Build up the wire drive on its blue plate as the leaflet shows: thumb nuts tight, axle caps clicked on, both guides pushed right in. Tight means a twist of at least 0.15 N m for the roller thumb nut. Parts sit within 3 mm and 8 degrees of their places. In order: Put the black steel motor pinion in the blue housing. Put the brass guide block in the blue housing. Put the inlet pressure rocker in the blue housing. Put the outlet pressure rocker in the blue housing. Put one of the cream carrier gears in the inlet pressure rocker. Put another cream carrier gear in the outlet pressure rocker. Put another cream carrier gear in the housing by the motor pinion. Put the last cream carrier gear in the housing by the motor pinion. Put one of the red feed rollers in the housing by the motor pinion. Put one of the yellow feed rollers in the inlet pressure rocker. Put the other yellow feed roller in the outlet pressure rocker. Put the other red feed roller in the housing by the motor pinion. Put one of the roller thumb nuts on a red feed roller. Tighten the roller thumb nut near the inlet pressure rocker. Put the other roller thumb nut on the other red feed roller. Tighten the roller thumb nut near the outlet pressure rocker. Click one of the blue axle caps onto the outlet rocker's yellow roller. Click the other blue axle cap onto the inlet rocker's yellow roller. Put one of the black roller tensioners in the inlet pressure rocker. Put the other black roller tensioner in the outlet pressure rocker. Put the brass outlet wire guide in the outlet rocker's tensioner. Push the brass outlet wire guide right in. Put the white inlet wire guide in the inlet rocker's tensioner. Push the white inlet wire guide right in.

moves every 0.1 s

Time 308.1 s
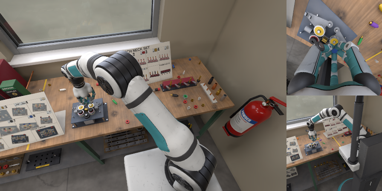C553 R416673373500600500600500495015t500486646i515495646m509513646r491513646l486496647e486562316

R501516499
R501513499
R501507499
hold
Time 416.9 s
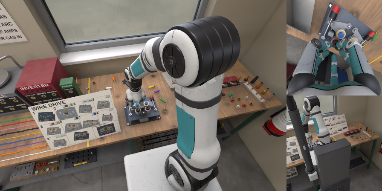C553 R493669365500600500597500474031t500477647i522493646m514519647r486519647l478493647e525534301

R549513513500520500500
R550513513501520500500
R551514512501521500500
R551515512500521499500
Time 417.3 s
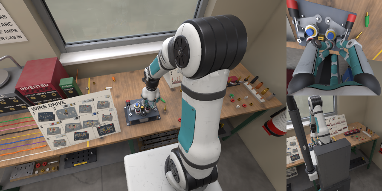C553 R515676371499600500584501445031t500477647i522493646m514519647r486519647l478493647e531535307

R549518513500521499500
R546522513501521499500
R541528511501520499500
R534532508500519499500
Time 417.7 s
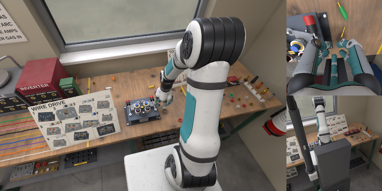C553 R535686376499600500562500422031t500477647i522493646m514519647r486519647l478493647e538540317

R522531505500516499500
R511525502501511499500
R504513500501506500500
R501503499501502500500
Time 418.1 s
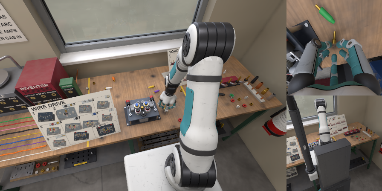C553 R541697378499600500547500412031t500477647i522493646m514519647r486519647l478493647e540546326

hold
hold
R500507501500501500500
R500514502500503500500
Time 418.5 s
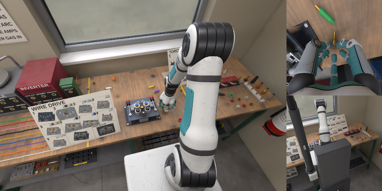C553 R541698378500600500547500412031t500477647i522493646m514519647r486519647l478493647e540547327

R500518502500504500500
R500519501500504500500
R500517500
R501512500
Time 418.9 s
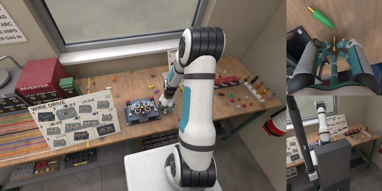C553 R541705379500600500542500409031t500477647i522493646m514519647r486519647l478493647e540553333

R501506499
hold
Rt500504500i497501500m498497500r502497500l504502500
Rt500505500i495501500m497496500r503496500l505502500
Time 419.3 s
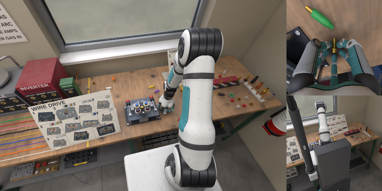C553 R541708379500600500542500409030t500477647i522493647m514518647r486519647l479493647e540554334

Rt500505500r503496500l505502500
Rt500505500i495501500m497496500r503496500l505502500
Rt500505500i495502500m497496500r503496500l505502500
Rt500500499i500500499m497496500r503496500l505502500
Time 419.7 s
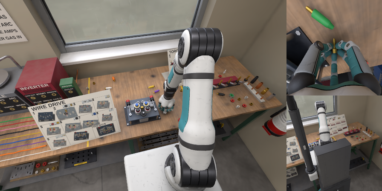C553 R541708379500600500542500409019t500483647i518494647m510514647r489514647l484495647e540553334

Rt500499500i501499500m497495500r503495500l506502500
Rm499499500r503495500l506502500
Rr504495499l500500499
Rt500501500i499500500m498498499r502498499l502501499
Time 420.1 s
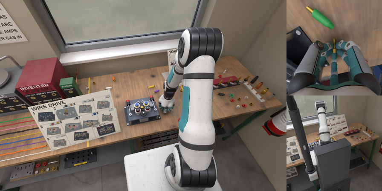C553 R541707379500600500542500409015t500482647i518494647m510512648r492510648l488496648e540553334

Rt500510494i486504492m489487490r509488490l516506490
Rt500520488i473508482m482477480r516478480l528510480
Rt500525482i466511473m477471470r521472470l535513469
Rt500524484i468510475m477472471r520472471l534513470
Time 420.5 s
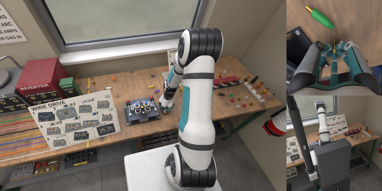C553 R541708379500600500542500409010t500485646i516495646m509510646r494508646l490496646e540554334

hold
Rt500522485
hold
hold
R501488499
